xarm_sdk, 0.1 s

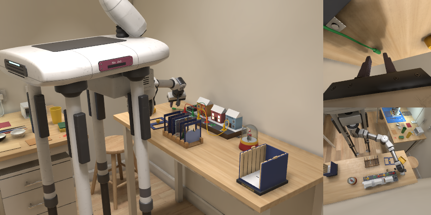R 874 451 35, 30 53 -80, -89 45 -3, 34. Base. Camera -664 -1158 787, 63 71 -33, 74 -67 -3
arm.set_servo_cartesian([873.8, 451.3, 35.5, -177.7, 37.2, -115.5])
arm.set_gripper_position(263)
base.move(0.0, 0.0, 0.0)

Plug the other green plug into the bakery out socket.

arm.set_servo_cartesian([874.7, 452.4, 20.5, -177.6, 37.3, -115.5])
base.move(-0.1, 0.0, 0.0)
